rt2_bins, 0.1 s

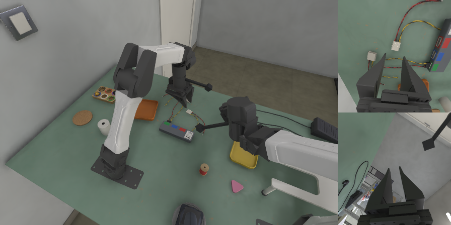R 393 -13 947, 95 8 -31, 18 67 72, 22. L 444 146 855, -5 -10 -99, -97 25 2, 40. Camera -89 28 1440, 59 23 -77, 37 -93 0

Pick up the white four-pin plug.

0 126 134 130 134 121 124 180 128 128 128 128 128 128 119
